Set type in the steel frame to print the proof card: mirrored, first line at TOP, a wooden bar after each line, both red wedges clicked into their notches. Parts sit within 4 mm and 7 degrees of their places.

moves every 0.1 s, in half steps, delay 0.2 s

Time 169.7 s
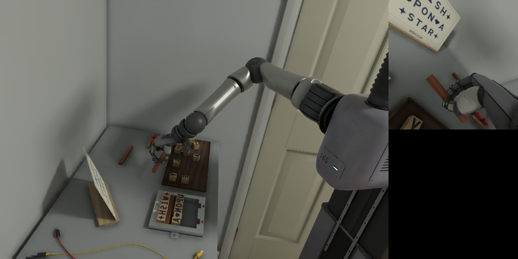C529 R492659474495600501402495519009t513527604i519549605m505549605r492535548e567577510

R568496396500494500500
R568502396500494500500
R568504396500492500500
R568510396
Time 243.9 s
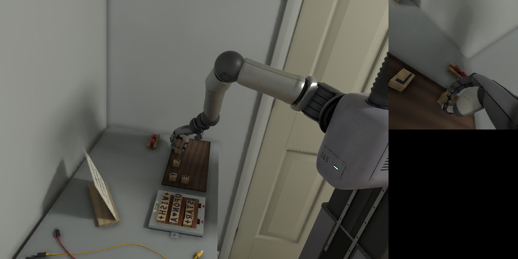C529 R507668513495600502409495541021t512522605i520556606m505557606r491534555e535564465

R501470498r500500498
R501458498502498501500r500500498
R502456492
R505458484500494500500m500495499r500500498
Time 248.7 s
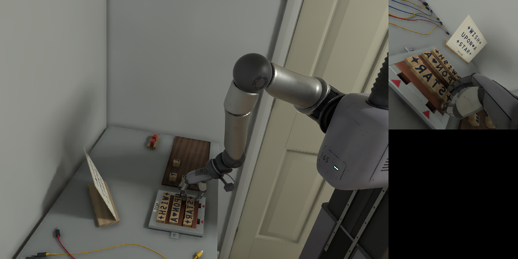C529 R521667440495600500400495508026t513521604i520560606m505559606r491536547e542553423

R500470504t500506500i499495499m500496499r500498508
R495470513t500503500i500496499m500496499r500499507
R485478533500502500500t500502500i500498500
R472482551t500506499i500496500m500496499r500500499
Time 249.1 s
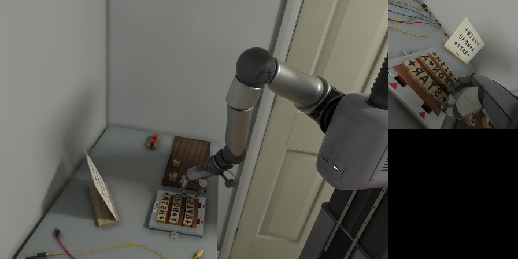C529 R521663441495600500400495508023t513522604i520557605m505558605r491534554e543550423

R460484576t500501500i500501500m500499500r501500500
R451484596t500505499i500498500m500498500r500500499
R444486611t500498500i500501500m500501500r500500501
R440486618m500501500
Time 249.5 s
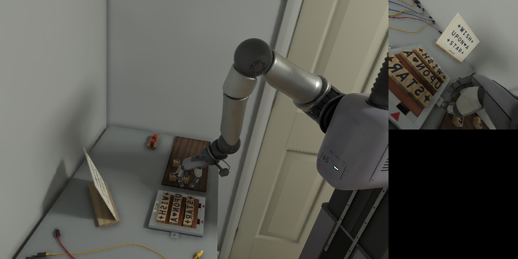C529 R516660450495600500400495508017t513525604i520555605m505555605r492534555e542546431

R441488621502502501500t500497501e492498600
R441490621e498504598
R441494621e501510600
R439496620500502500500e505518605
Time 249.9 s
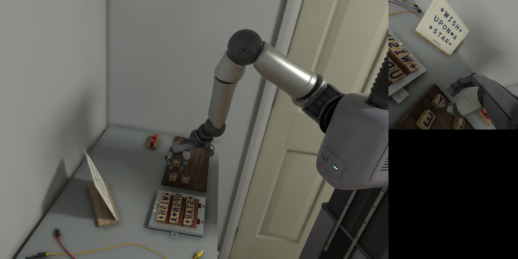C529 R505658470495600500401495509020t513523604i520556605m505556605r491534555e540545448

R440500622
R440504622
R441508621
R441510616
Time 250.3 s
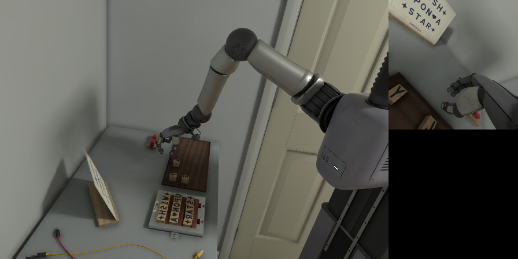C529 R495658491495600499401495510020t513523605i520556605m505556605r491534555e541547466

R448510609502502501500e529560593
R455508596
R465506575
R475504550
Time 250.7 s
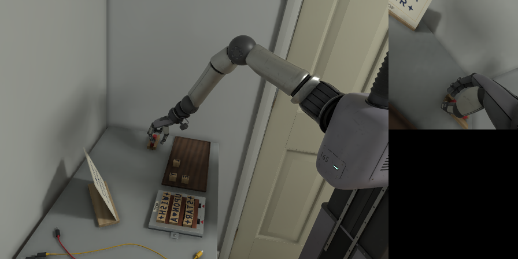C529 R485660511495600499401495510020t513523605i520556605m505556605r491534555e546555486

R486502529
R492500514
R496498507
hold
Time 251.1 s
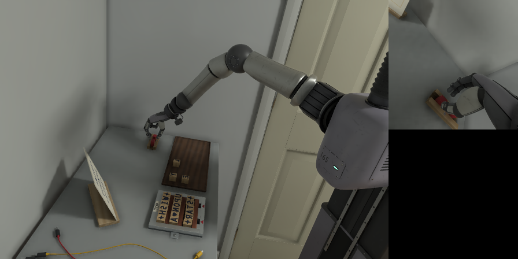C529 R481661520495600500401495511020t513523605i520556605m505556605r491534555e546563489

hold
hold
R503506499502496501500
R503516499502492501500
R502522501
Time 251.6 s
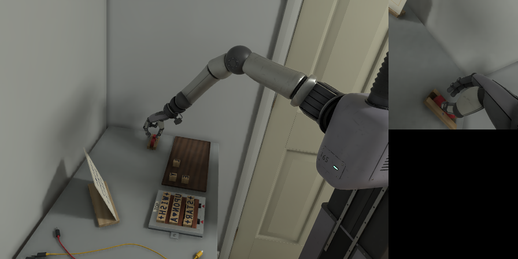C529 R480661521495600500401495511020t513523605i520556605m505556605r491534555e545564489

R502522501
R503520499500498500500
R501516498
R502510497
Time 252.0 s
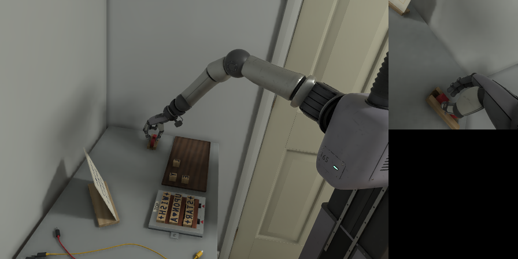C529 R480664521495600500400495507020t513523605i520556605m505556605r491534555e545568489

R501504498
hold
Rt500505500i500496500m500497500
Rt500506500m500496500
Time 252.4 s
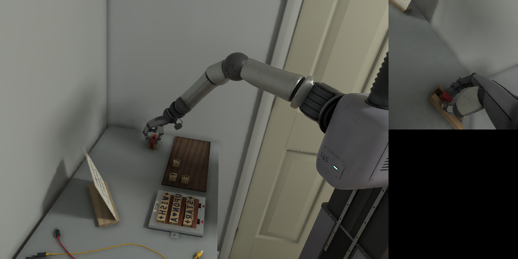C529 R480667521495600500400495507020t513523605i520556605m505556605r491534555e545570489

Rt500506500i500496500m500496500
Rt500505500i500495500m500496500
Rt500501500m500496500
Rt500503499i500499500m499500500
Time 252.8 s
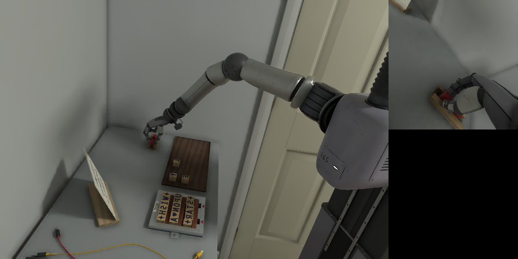C529 R480667521495600500400495507013t513527605i520552605m505553605r491534555e545570489

Rt500508497i499499499m500499499r500500499
Rt501511496i499498498m500498498r500500497
Rt501509497i499496498
R501490498i499495499m500496499
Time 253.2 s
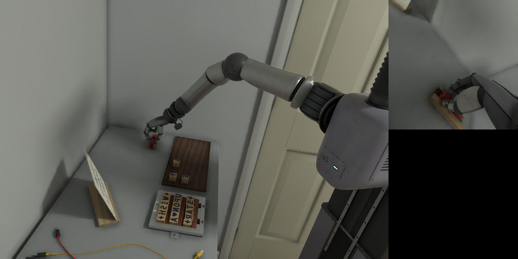C529 R480667521495600500400495507010t513528605i520551606m505552605r491534555e545570489

R501482498r500500498
R501468498r500500498
R502458497r500500498
R505456491
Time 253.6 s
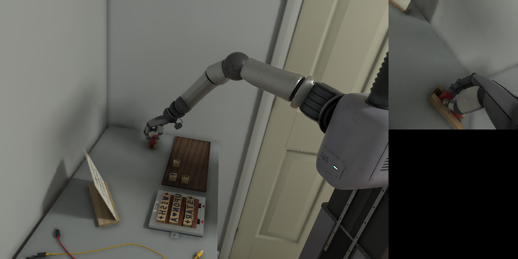C529 R480666521495600500400495507009t513530604i520551605m506552605r491534552e545569489

R509460484i500495498m499496498r500501498
R518470466502500501500e519452511
R526480443
R540488417r500501498e514442492
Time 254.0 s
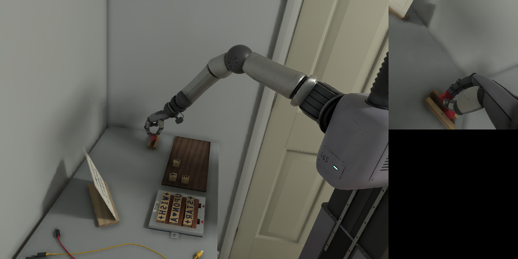C529 R480660520495600500400495507009t513530604i519551606m506552605r491534550e546563489

R550490395501500498500
R557488383
R558488377504500498500
R560490378
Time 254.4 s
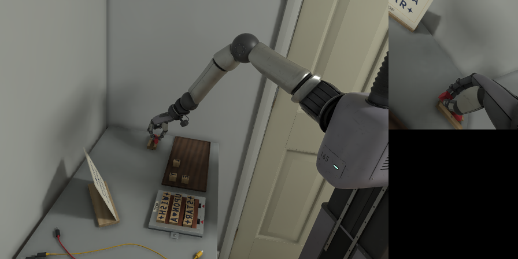C529 R485657510494600501400494507009t513529604i520551605m505551605r491536548e548553487

R562492379503502499500
R564494380503502499500
R562496379
R561498376503500499500
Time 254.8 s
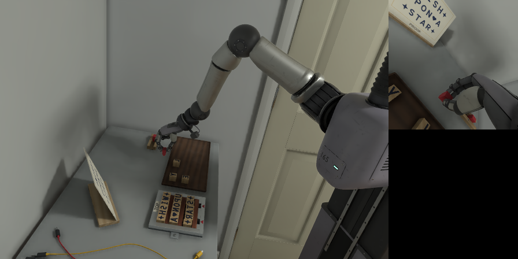C529 R494655489495600502400495506009t513529604i520551605m505551605r491536547e542544467

R560502375
R561504376503500499500
R561506376
R561508376e535508372
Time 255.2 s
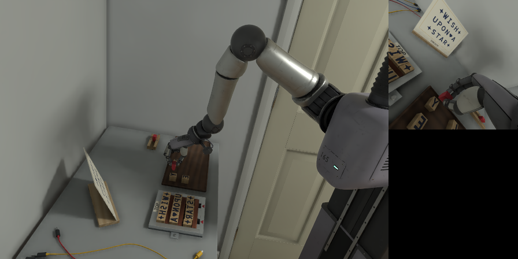C529 R506655466495600504400495507009t513529604i520551605m505551605r491536547e541542446

R561510376502500501500e540508389
R563514377e536504415
R561514380503500499500e530500446
R555514391e519500467
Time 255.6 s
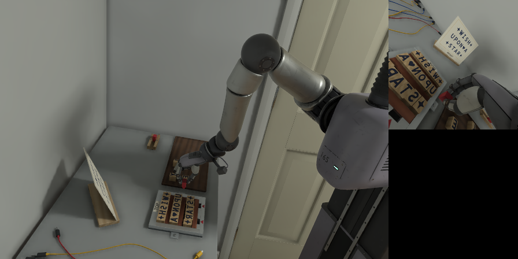C529 R514656447495600505400495507009t513529604i520551605m505551605r491536547e546543425

R547512407e511502481
R535508428e501504494
R526506448e495504504
R515502467500502500500e491504511
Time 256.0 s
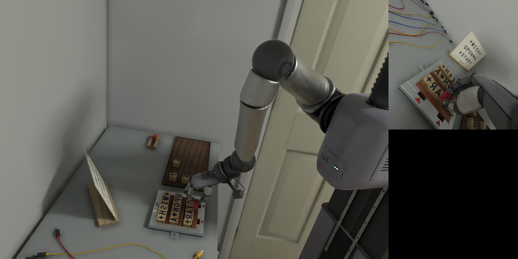C529 R525659425495600507400495507009t513529604i520551605m505551605r491536547e551543417

R508502482e489504515
R505500491e487502518
Re487502518
hold
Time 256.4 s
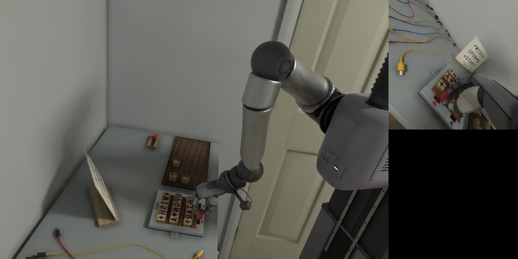C529 R528660419495600507400495507009t513529604i520551605m505551605r491536547e550544418

hold
hold
R498506499509500501500e499508495
R498514499516500500500
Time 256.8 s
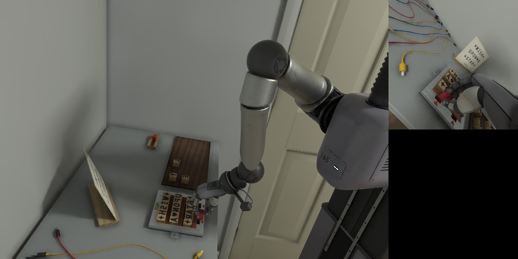C529 R529660418495600507400495508009t513529604i520551605m505551605r491536547e548544420

R495520497517500498500e496522486
R491520495515500497500e492522493
R492514493e488518505
R497508494503500499500e487512511
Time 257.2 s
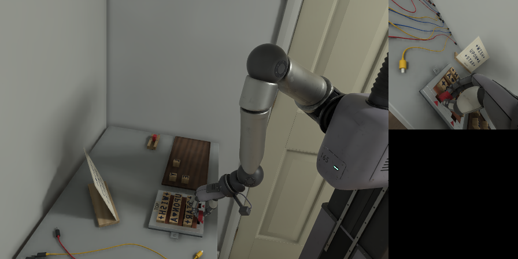C529 R528662418495599513400494507009t513529604i520551605m505551605r491536547e548546418

R499504497487500502500e479510532
R501504505475500504500
R501508510471500502500
R501510510476500502500
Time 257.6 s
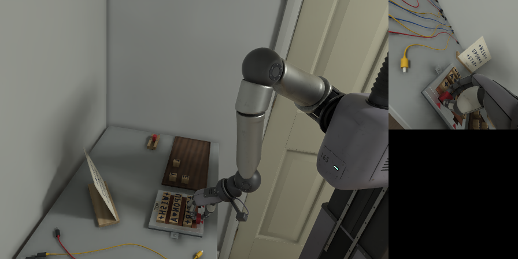C529 R527664417496599515400495507009t513529604i520551605m505551605r491536547e546548420

R500510504486500501500
R502510501
hold
hold
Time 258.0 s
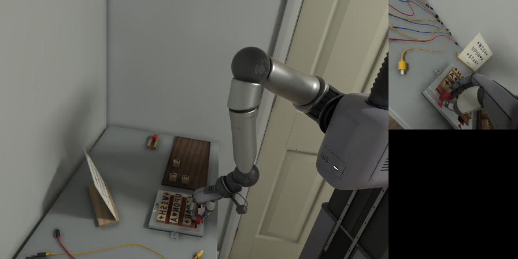C529 R527665418495600501400495508009t513529604i520551605m505551605r491536547e541551428

hold
hold
R501498498t500504499i499497499m500498499
Rt499500500i500499500m500499500
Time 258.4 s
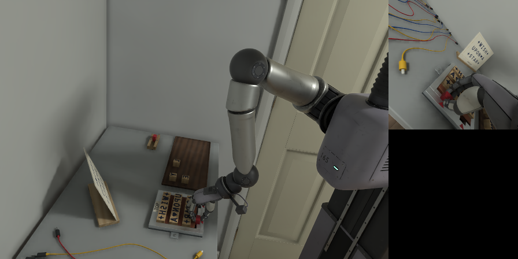C529 R527666418495600500400495508009t513529604i520551605m505551605r491536547e541552428

R501496498t500499500i500502500m500502500
R501494498t500498500i500503500m500503500
R502486497
R503482495500498500500m500501500
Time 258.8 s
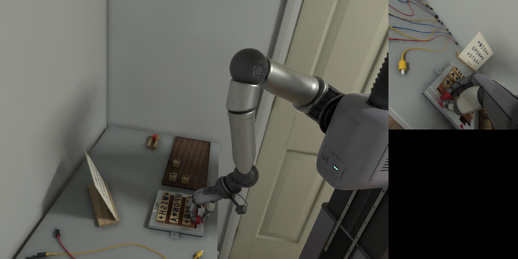C529 R527666418495600500400495508011t512527605i520551605m505552605r491536547e541552428

R512480495500498496500t500498500r500499503
R521484496501498491500r500498505
R523492497501500491500r500498506
R517502498r500499505
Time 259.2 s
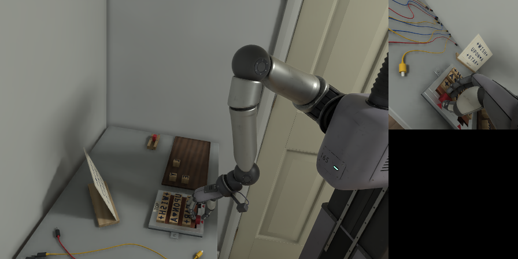C529 R527664418495600500400495507015t512526604i520554605m505554605r491536548e542549428

R510510499
R505518499501500498500r500500502
R503522499
R504528500i500501501m501501501
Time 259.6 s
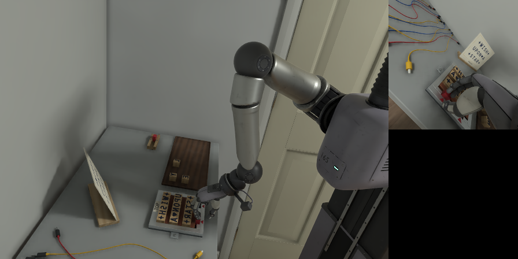C529 R530663418499600500400499507016t512525604i520554605m505554605r492534554e542548428

R504528500i500502501
Rm501502502
R504518500i501503502m501503502
R506508501i501504502
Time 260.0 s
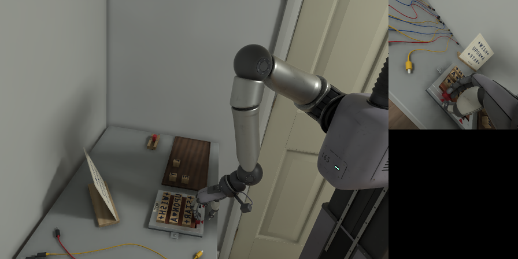C529 R530664417497600500400497508014t512525604i519552604m505552604r492534555e542549428

R504500500m500504502
R501494498500500496500i501504502m500504502
R491494499499500502500m500503502
R481496501500500507500i500503501
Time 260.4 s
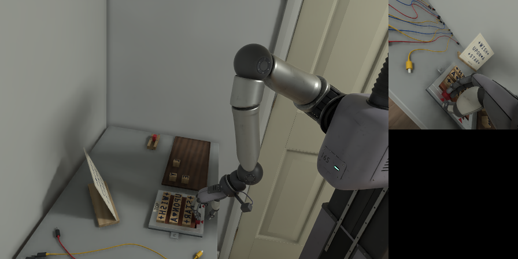C529 R530664418498600501400498507016t512525604i520553605m506554605r492534555e542549428

R480504502i499500500m500499500
R486512501501500505500i499498499m500498499
R493516500
R497516498m500499499
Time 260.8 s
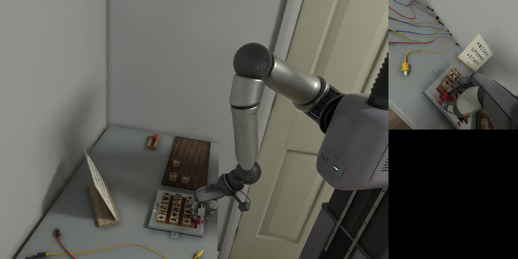C529 R528663418496600501400496507019t512525604i520557606m506556607r492534555e542549428

hold
R501504498
hold
Rt501504500i500495500m500496500
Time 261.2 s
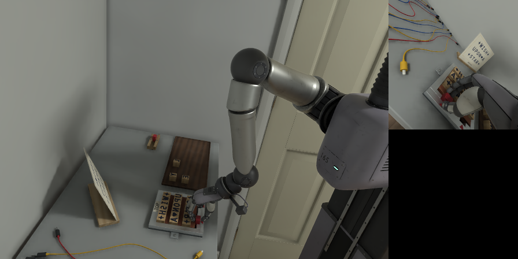C529 R527666418495600501400495507016t512525604i520554605m505554605r492534555e541551428

Rt501505500m500495500
Ri500494500m500495500
Rt500501500i500499500m500499500
Rt501507498i500496499m500497499r500500499
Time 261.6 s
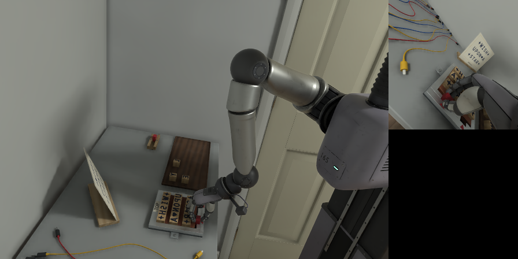C529 R527666418495600501400495507011t513527605i520551606m506551605r492534555e541552427

Rt501513495i499493497m499495497r500500498
Rt502517493i498491496m499492496
R501496498t501516494r500500498
R501492498i498491497m500492497r500500498
Rr500500498
Rt502516494r500500498
hold
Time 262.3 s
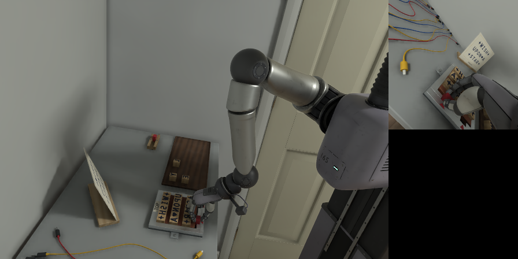C529 R527666418495600501400495507008t512529604i519550605m505550605r492534552e541552427

Ri499491497m499492496r500500498
hold
Rr500501498
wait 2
R503496499t501509497i499496498m500496498
Rt500501500i499500500m500499500r500499501
Rt500498500i500502500m500502500
R503494499t500497500i500503500m500503500
R503492499t500497500i500503500m500503500
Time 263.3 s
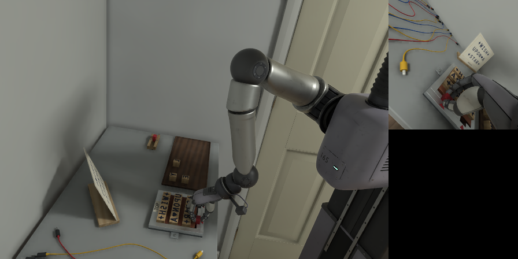C529 R527666418495600501400495507010t512527604i519551606m505550606r492534549e541551427

R503490499m500502500
R502486501t500499500i500502500m500502500r500500503
R502482501t500498500i501503500m500502500r500500504
R500480504i501502500m500502500r500500504
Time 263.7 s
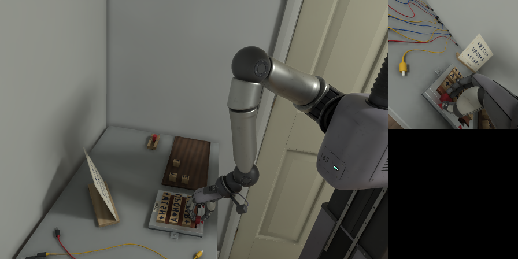C529 R527665418495600501400495507016t512525604i519553606m505553606r492534549e541550428

R495480513r500500503
R488484532500502500500r500500502
R479486552
R468488579500504500500
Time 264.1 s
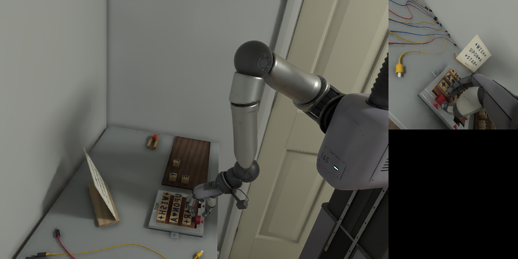C529 R526662419495600501400495507020t512523604i520556606m505556606r492533554e542547429

R461488598
R456486611500504500500
R453488619
R452488621501504503500
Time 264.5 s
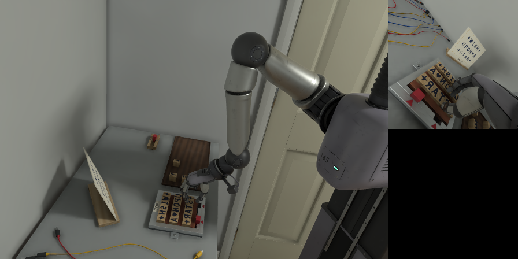C529 R520660433495600501401495509020t512523604i520556606m505556606r492534555e541544438

R451490622
R451490622502504501500
R451492622
R452494621500504500500
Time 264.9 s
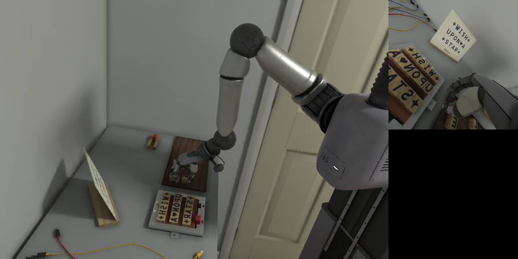C529 R513658451494600501401494511020t512523604i520556606m505556606r492534555e542542455

R452496621
R452498621500504500500
R451500622
R451502622502504501500
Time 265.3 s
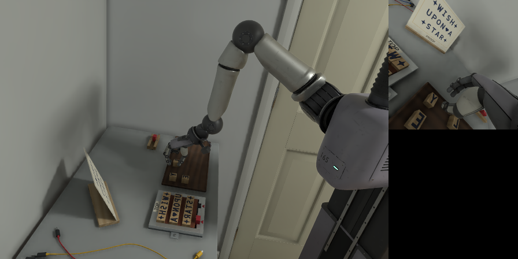C529 R503657475495600501401495513020t512523604i520556606m505556606r492534555e545542471

R451502622
R451504619502504501500
R451506619
R451508619
